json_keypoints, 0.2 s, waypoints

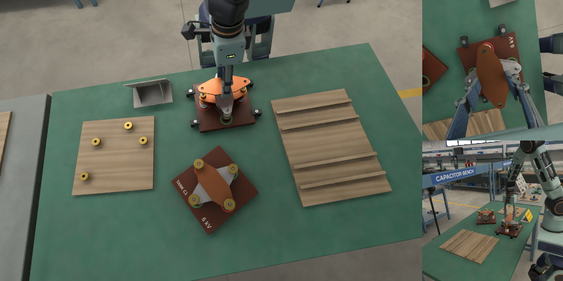R 362 -134 131, 0 0 -100, -100 1 0, 57. Base. Camera 696 -217 602, -33 3 -94, 17 98 -3
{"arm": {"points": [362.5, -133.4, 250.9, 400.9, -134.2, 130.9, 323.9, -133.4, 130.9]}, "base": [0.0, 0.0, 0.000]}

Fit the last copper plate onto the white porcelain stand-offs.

{"arm": {"points": [362.4, -133.4, 249.9, 396.2, -134.2, 129.9, 328.6, -133.4, 129.9]}}
